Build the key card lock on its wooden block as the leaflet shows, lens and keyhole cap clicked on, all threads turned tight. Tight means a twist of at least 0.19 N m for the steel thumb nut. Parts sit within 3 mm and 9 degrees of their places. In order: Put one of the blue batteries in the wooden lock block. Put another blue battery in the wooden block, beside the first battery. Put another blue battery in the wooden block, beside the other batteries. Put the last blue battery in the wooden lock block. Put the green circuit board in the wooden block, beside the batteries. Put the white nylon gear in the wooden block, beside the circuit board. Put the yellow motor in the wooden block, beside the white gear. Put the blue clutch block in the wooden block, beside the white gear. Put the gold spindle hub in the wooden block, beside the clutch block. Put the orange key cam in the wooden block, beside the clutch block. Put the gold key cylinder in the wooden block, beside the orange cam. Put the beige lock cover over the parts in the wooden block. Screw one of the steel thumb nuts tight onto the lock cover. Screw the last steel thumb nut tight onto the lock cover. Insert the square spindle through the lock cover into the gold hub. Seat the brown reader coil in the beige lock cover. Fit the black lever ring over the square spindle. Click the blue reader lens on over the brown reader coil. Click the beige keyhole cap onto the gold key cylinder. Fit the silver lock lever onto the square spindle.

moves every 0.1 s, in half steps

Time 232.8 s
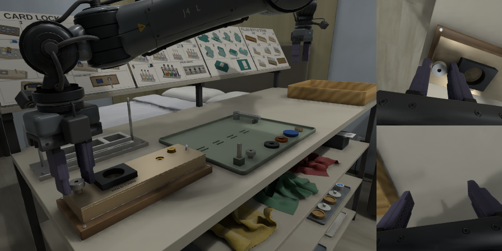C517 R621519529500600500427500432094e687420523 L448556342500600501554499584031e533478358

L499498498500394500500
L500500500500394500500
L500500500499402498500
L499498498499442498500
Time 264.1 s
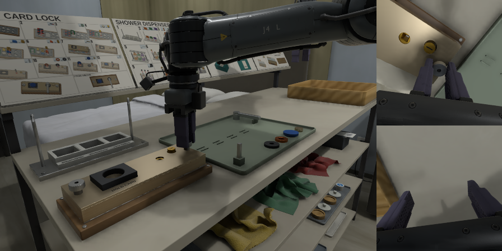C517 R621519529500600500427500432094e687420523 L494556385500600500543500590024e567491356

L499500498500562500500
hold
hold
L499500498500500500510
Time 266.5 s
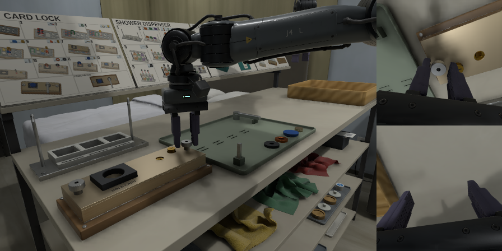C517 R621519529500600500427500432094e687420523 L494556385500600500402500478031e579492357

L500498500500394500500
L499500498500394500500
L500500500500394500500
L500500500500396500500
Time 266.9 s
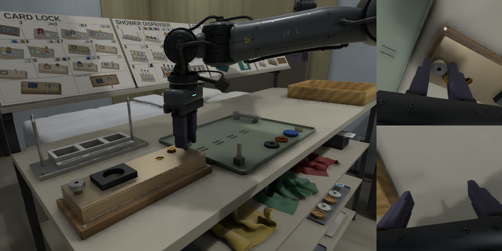C517 R621519529500600500427500432094e687420523 L494556385500600500450500413031e579492358

L500500500500396500500
L498500501500394500500e481500511
L498500501500394500500
L500500500499394498500
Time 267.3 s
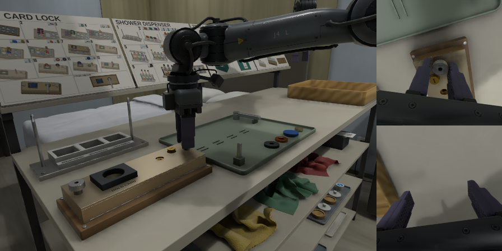C517 R621519529500600500427500432094e687420523 L494556385500600500539500408031e576492360

L500500500499396498500
L500500500500394500500
L501500502500394500500
L500500500499396498500
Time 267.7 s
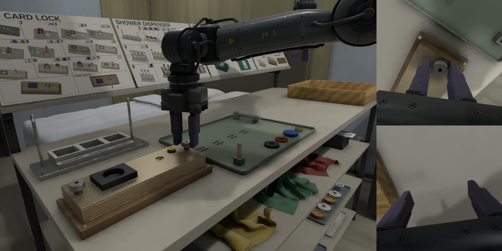C517 R621519529500600500427500432094e687420523 L494556385500600500594500466031e572491365

L500500500499396498500e490496510
L500500500500394500500e503498500
L503502497500394500500e503500497
L498500501500394500500e502502499
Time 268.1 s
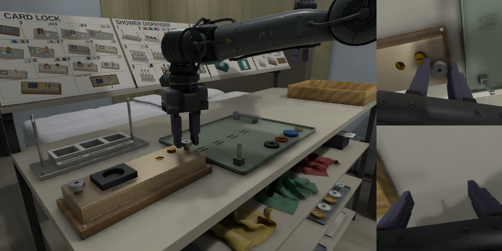C517 R621519529500600500427500432094e687420523 L494556385500600500589500546031e571491366

L498500501500394500500e502500499
L500500500500394500500e501500502
L500500500500394500500e498500504
L500500500500402500500e500500503
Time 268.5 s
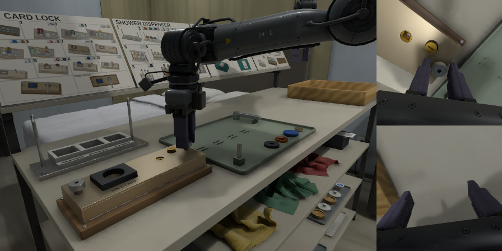C517 R621519529500600500427500432094e687420523 L494556385500600500528500596031e571491366

L500500500500440500500
L500500500500480500500
hold
L500500500500500500484
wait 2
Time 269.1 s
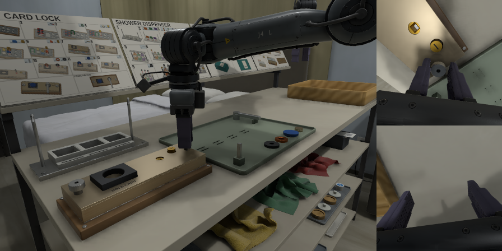C517 R621519529500600500427500432094e687420523 L494556385500600500510500599031e570491367

hold
hold
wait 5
L500500503
hold
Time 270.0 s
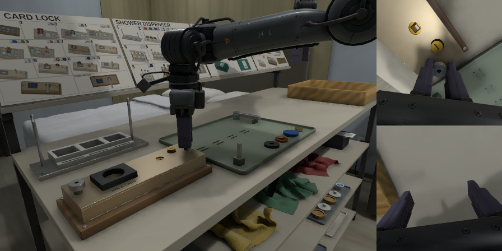C517 R621519529500600500427500432094e687420523 L494556385500600500511500599024e570491367

hold
L500500503500546500500
L500500503500592500500
L500500503500606500500
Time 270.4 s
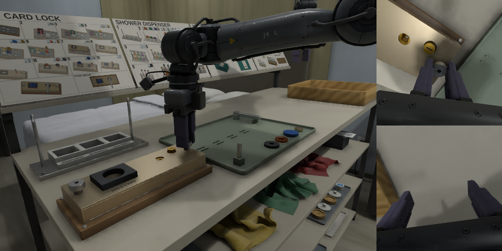C517 R621519529500600500427500432094e687420523 L494556385500600500553500585024e572491364

L501500502500606500500
L500500500500606500500
L500500500500606500500
L498500501498606501500
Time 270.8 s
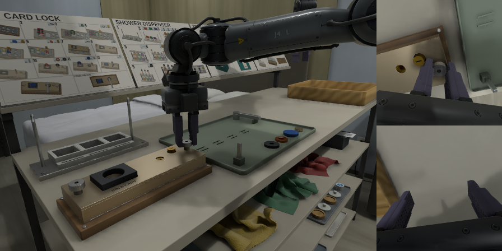C517 R621519529500600500427500432094e687420523 L494556386500600500598499519024e576492360

L497500500498606501500
L497500500500606500500
L497500500500606500500
L496500501500606500500
